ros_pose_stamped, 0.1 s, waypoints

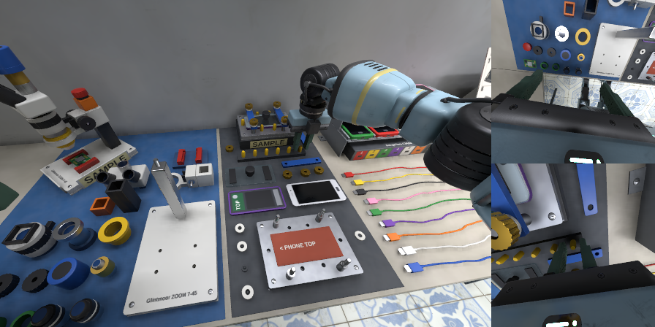R 683 -197 30, 0 1 -100, 10 -99 -1, 25. L 335 300 264, 1 1 -100, 0 -100 -1, 110. Base. Camera 223 -2 415, 71 -2 -71, -3 -100 0
right_pose: {position: {x: 0.6827, y: -0.1967, z: 0.0303}, orientation: {x: -0.999, y: -0.052, z: -0.001, w: 0.004}}
right_gripper: {position: 0.0251}
left_pose: {position: {x: 0.3346, y: 0.2999, z: 0.2643}, orientation: {x: -1.000, y: -0.001, z: -0.005, w: 0.004}}
left_gripper: {position: 0.1100}
base: {forward: 0.0000, left: 0.0000, turn_left: 0.000}

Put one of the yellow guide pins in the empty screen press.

right_pose: {position: {x: 0.6822, y: -0.1975, z: 0.0253}, orientation: {x: -0.999, y: -0.052, z: -0.002, w: 0.004}}
left_pose: {position: {x: 0.3351, y: 0.3003, z: 0.2643}, orientation: {x: -1.000, y: -0.001, z: 0.000, w: 0.000}}
base: {forward: -0.0002, left: -0.0001, turn_left: 0.000}
